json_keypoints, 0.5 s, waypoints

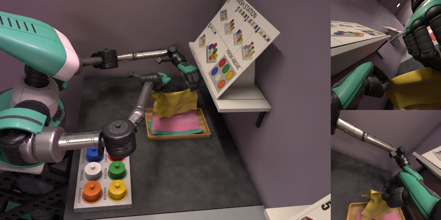R 537 230 946, 13 26 -96, 42 86 29, 0, tips 15 44 122, 20 57 125, 4 55 124, -13 52 121, -28 54 110. L 696 239 950, 27 -52 -81, -35 73 -59, 0, tips 14 -45 122, 21 -56 126, 4 -56 124, -13 -52 122, -27 -54 109. Base. Camera 390 -809 1694, 14 76 -64, 99 -10 10
{"right": {"points": [521.7, 198.0, 1060.4, 532.9, 221.1, 942.8, 541.3, 238.3, 948.7], "thumb": [15.4, 44.0, 121.9], "index": [20.4, 56.9, 124.7], "middle": [4.0, 55.2, 124.2], "ring": [-13.0, 52.2, 121.2], "little": [-28.0, 54.2, 109.6]}, "left": {"points": [663.8, 302.1, 1046.9, 692.6, 246.7, 944.0, 699.6, 232.1, 955.7], "thumb": [14.4, -45.2, 121.7], "index": [20.7, -56.3, 125.7], "middle": [4.2, -55.7, 124.2], "ring": [-12.7, -51.6, 121.5], "little": [-27.2, -53.6, 109.3]}, "base": [0.0, 0.0, 0.000]}

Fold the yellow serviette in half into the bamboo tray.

{"right": {"points": [526.0, 196.6, 1059.0, 537.2, 219.8, 941.4, 545.7, 236.9, 947.2], "thumb": [17.5, 57.1, 116.3], "index": [20.0, 46.8, 120.7], "middle": [4.2, 52.7, 122.8], "ring": [-13.0, 52.9, 121.1], "little": [-27.9, 54.1, 109.6]}, "left": {"points": [668.1, 300.7, 1044.2, 696.9, 245.3, 941.2, 703.9, 230.7, 953.0], "thumb": [17.1, -58.7, 115.8], "index": [20.6, -43.5, 120.6], "middle": [4.7, -53.1, 122.3], "ring": [-12.7, -52.2, 121.5], "little": [-27.1, -53.6, 109.3]}, "base": [0.2, 0.0, 0.000]}
